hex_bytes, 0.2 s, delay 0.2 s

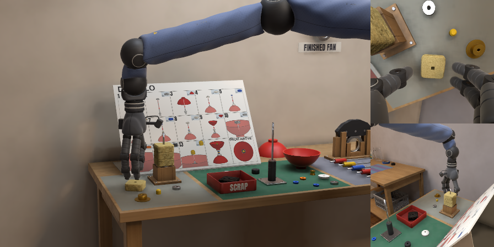R -153 422 1611, 0 100 1, -17 1 -99, 71, tips 0 -48 177, 15 46 178, -15 46 178. Camera 487, 0 17 98, 100 1 0

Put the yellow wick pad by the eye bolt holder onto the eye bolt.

8027FB80080080080186F800800800800800800800800800
